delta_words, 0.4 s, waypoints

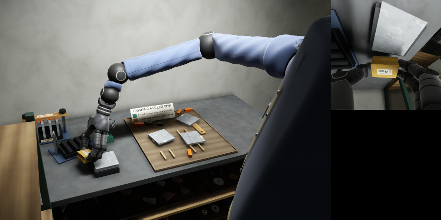R -285 722 955, -30 85 -42, 64 -15 -75, 60, tips 0 -44 176, 15 38 177, -15 38 178. Camera 1654, 3 46 89, 100 -5 0

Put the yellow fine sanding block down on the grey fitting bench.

R left 63 down 22 near 25 tipaway 9 ccw 35 tipleft 3 close 15t500525494i500480495m500481496
